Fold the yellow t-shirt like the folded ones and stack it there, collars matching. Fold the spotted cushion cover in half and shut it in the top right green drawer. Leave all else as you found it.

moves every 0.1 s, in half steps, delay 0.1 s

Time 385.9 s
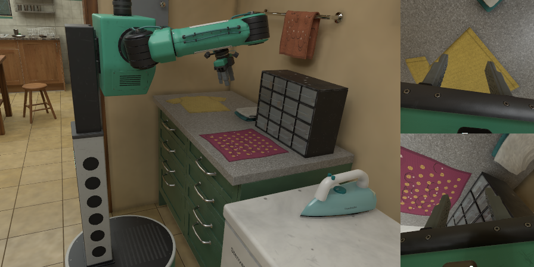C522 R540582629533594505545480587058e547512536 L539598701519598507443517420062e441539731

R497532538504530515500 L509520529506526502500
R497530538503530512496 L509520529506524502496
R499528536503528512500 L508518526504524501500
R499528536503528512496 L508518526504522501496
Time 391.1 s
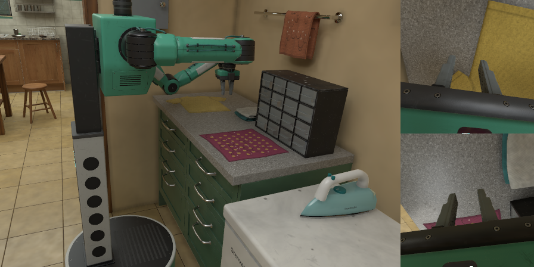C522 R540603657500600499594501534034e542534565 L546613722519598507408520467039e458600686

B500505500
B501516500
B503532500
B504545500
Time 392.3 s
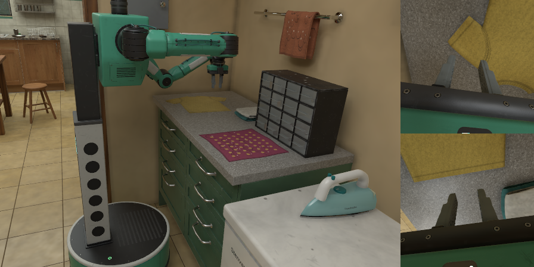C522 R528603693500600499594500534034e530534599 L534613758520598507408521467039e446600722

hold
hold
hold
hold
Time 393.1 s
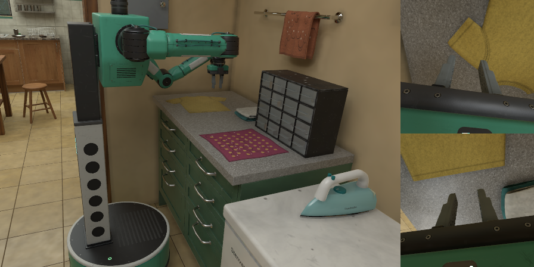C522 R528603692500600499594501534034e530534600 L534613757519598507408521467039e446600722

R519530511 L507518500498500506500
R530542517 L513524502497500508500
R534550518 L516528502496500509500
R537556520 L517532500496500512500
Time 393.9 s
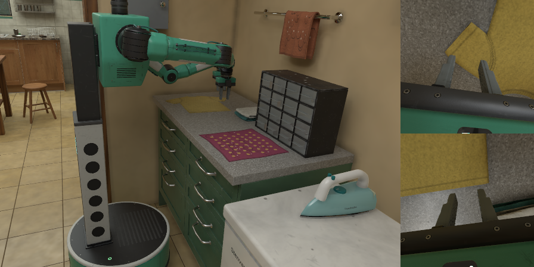C522 R542623700499600499594501534034e523546610 L540626759505600502406505467039e453593722

R522532511 L508520499497500508500
R510518503 L504508498
hold
L498496496
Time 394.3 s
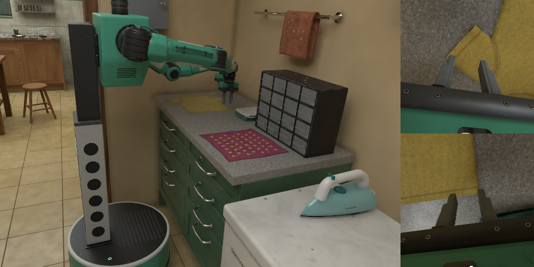C522 R546630703499600499594501534034e519552616 L542630759500600500406500467039e457588722

R500496497501500498500
R498498499 L500500497
R497506498 L498508499
R495516496 L497514500
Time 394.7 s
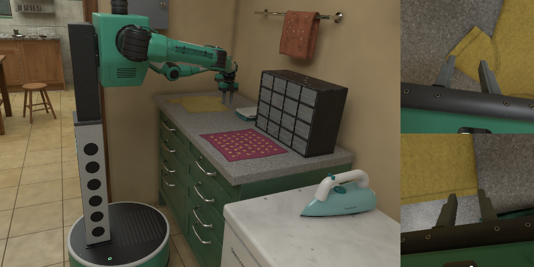C522 R546630703500600500594500534034e519552616 L542630759500600500406500467039e457588722

R495524496 L497522500
R497526498503500500500 L499526502
R498522496 L497526500
R496518495 L497518500
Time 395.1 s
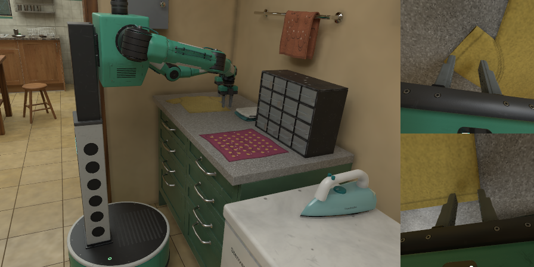C522 R546636703500600501594500534034e517555617 L542636760500600500406500467039e457589722

R496510495 L497510500
hold
hold
L498496496
R498498496 L498498496500498500500
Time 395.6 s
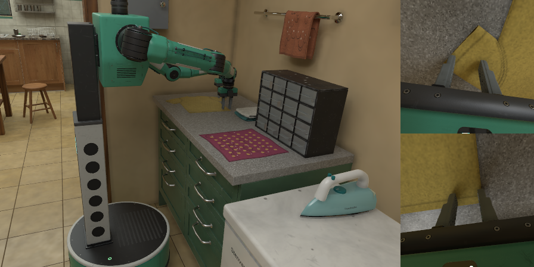C522 R545638703500600501594500534034e517556617 L542638761500600500406500467039e457589722

R498500496 L498500496
R498502496 L498502496
R498504499 L498502496
R500504497 L498504496
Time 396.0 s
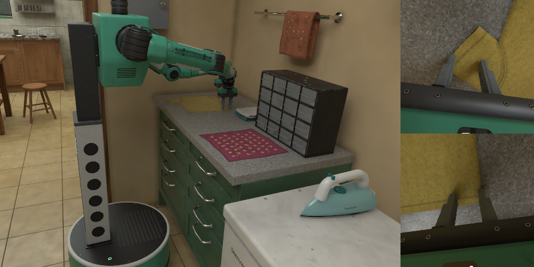C522 R545638703500600501594500534034e517557617 L542639761500600500406500466039e457589721

R498504496 L497504498
R498504496 L497504498
R498504496 L498504496
L500504497
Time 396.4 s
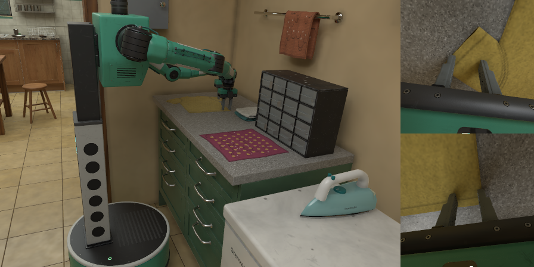C522 R545639703500600501594500534034e516557617 L542640761500600500406500466039e457589721

R498504496 L500504497
L500504497
R498506496
hold
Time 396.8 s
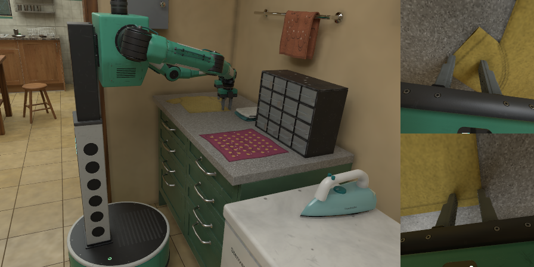C522 R545639703500600501594500534034e516558618 L542641761500600500406500466039e457589721

hold
R498504496
hold
R498506496500500500497 L497504498500500500497
R496504495 L495504496
R495504494500500500493 L494504495502500501493
L494504495
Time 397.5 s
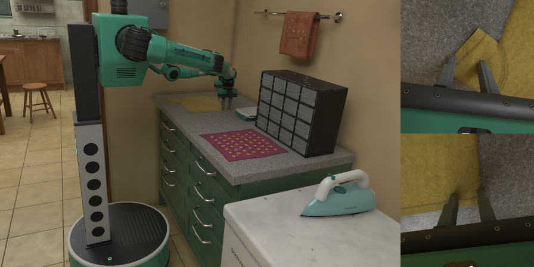C522 R545639703500600501594500534031e516558618 L542641761500600500406500466036e457589721

R496504495501500498496 L494506495500500500495
R494504495 L492504497
R494504495500500500496 L491504496500500500495
hold
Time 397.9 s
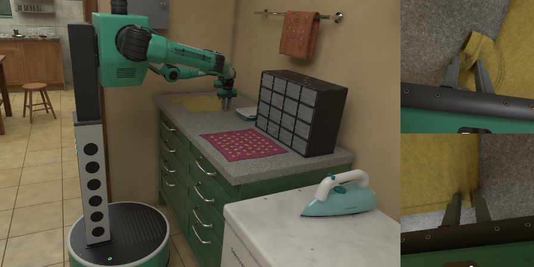C522 R545639703501600501594499534021e517557617 L541641760500600500406501466024e456590721

R495504496500500500495 L494506495499500502495
R494504495 L492506497
R494504495500500500497 L492504497499500502495
R494506495 L491504496
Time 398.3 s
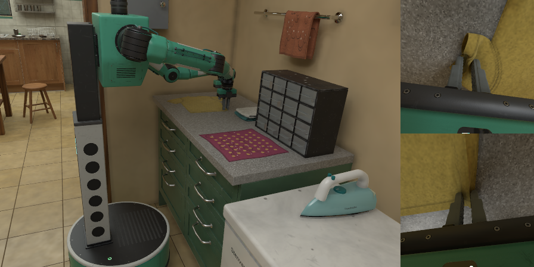C522 R544639702500600501594499534012e517557616 L541641760500600500406500466014e456591721

R494504495500500500497 L492506497500500500497
L492506497
R496504495 L492504497
R494504495 L491504496
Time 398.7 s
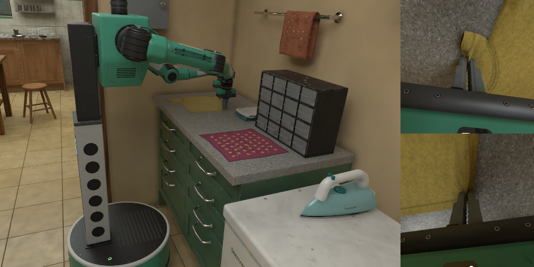C522 R543639702501600501594499534004e517557616 L540641760501600500406501466004e455592721

hold
L495506496
hold
L497504498
hold
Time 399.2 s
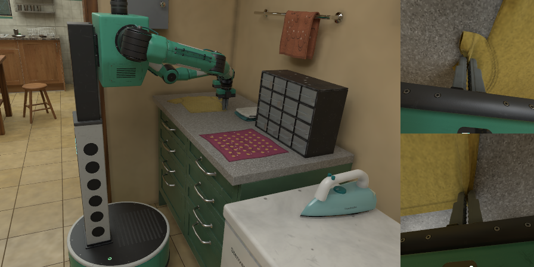C522 R543639702501600501594499534004e518557615 L539641760501600500406501466004e454593721

hold
R496502495500500497500 L495494496501500498500
R496500495500500493500 L495486496504500495500
R496496495501500491500 L492478497503500492500
R496492495504500491500 L491472496504500491500
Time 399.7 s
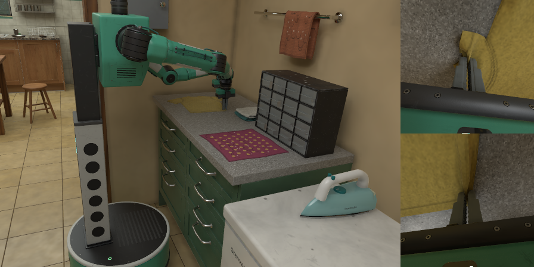C522 R543639702504600501594496534004e518556615 L539639759503600501406503466004e453595721

R494490495505500489500 L488468493505500489500
R494488495504500488500 L484468491504500488500
R494488495504500488500 L480468490505500486500
R494488495505500486500 L474470491505500486500
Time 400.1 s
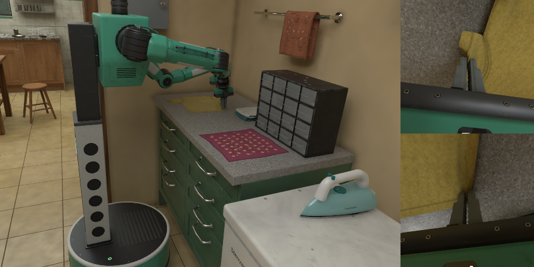C522 R542637702512599504593487533004e521554612 L536633758512599504407512466004e447600721

R490488493505500486500 L469472488505500486500
R489488495506500485500 L466474485505500486500
R489490495506500485500 L463478483505500486500
R488492493506500485500 L459480482506500485500
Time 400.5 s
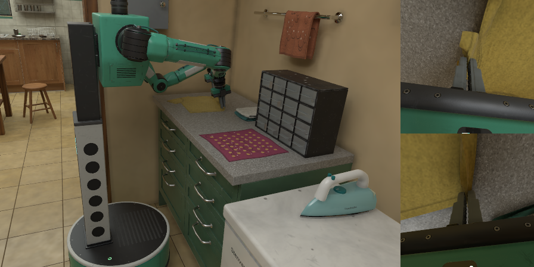C522 R540635701523597508591476533004e523550609 L530627756522597508409524467004e438608720

R486492492506500485500 L456486483506500485500
R486492492506500485500 L453490483506500485500
R488494493505500484500 L451494482506500485500e446534478
R486496492505500484500 L454498481506500485500
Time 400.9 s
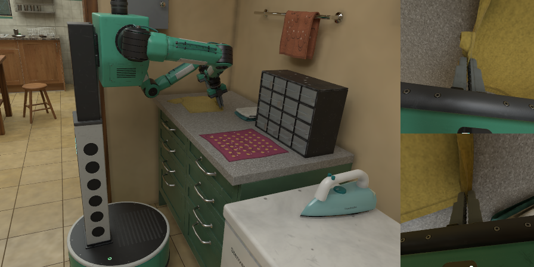C522 R537634700534593512588464531004e525547607 L520625753534593513412536468004e426616718

R486498492506500485500 L457504481506500485500
R489500492506500485500 L459508482505500486495
R489500495506500485500 L461512482505500486500
R489500495505500486500 L463516486506500485500
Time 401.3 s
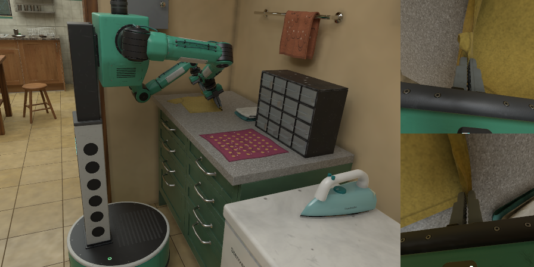C522 R535634699545588516583452530004e525545607 L511626749544588516417547470003e412623712

R492500494505500486500 L469518488506500485500
R492502494505500486500 L474518488505500486500
R494504495505500486500 L480520490504500488500e460516471
R494502498504500488500 L484520491504500488500
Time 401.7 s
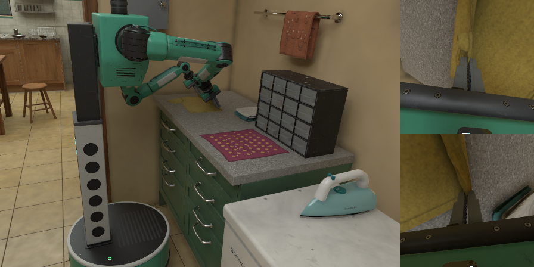C522 R533635698554582519577443528004e525545608 L504630747553582520422557472003e399627707

R494502498504500488500 L488522493504500488500
R495502496505500489500 L491520496505500489500
R498502496504500491500 L494516495505500489500
R500502497503500492500e495500506 L495514496504500491500
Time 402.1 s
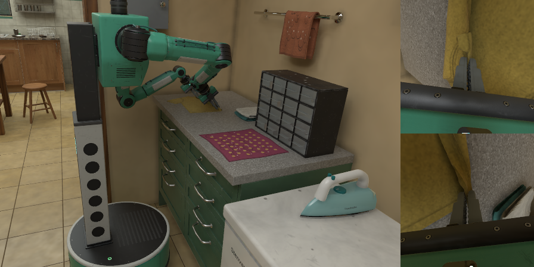C522 R532636698560577522572436526004e524546610 L502635746560577522427564474003e391629702

R500500497502500494500 L497508498502500494500
R500498497
hold
hold
hold
